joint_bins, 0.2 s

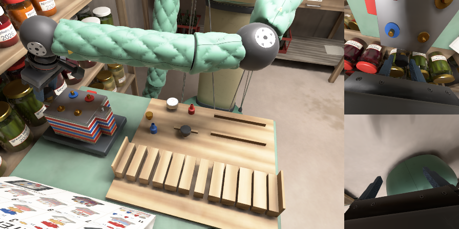R joints 23 -4 126 29 105 47 8, 267 -297 198, -36 34 -87, -87 -46 18, 110. L joints 63 -5 -70 69 65 -76 -21, 790 -372 993, 2 -42 -91, 100 4 0, 43. Torso joints 816. Base. Camera 1115 159 1441, -62 -25 -74, -37 93 -1

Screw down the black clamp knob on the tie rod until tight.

128 128 128 128 128 128 128 255 122 128 129 141 89 125 211 100 128 128 128 128
